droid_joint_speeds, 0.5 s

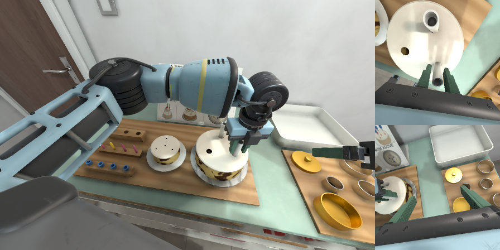R joints 101 63 -47 135 70 -93 54, 482 -263 225, 60 10 -80, 16 -99 -1, 110. L joints 129 4 -94 82 -81 88 -80, 499 -45 131, 0 0 -100, 39 -92 0, 30. Torso joints 367. Base. Head 20 43. Camera 206 28 473, 69 25 -68, 34 -94 0

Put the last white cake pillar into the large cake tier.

[0.00, -0.01, 0.00, 0.00, 0.00, -0.01, 0.00, 0.00, 0.18, 0.12, 0.16, 0.04, 0.15, 0.21, -0.05, 0.71, 0.000, 0.000, 0.000, 0.000, 0.00, 0.00]
